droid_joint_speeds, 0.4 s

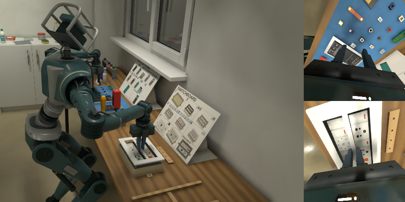R joints 117 98 -123 127 -96 88 -60, 298 -405 80, -1 0 -100, 100 -1 -1, 11. L joints 114 102 -111 120 -93 95 -47, 299 457 117, 0 0 -100, 91 41 0, 48. Torso joints 271. Base. Camera -203 -1465 814, 42 82 -38, 90 -42 9

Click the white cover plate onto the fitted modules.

[-0.07, -0.02, -0.06, -0.02, -0.06, -0.11, 0.00, 1.00, 0.00, 0.00, 0.00, 0.00, 0.00, 0.00, 0.00, 0.56, 0.000, 0.000, 0.000, 0.000]
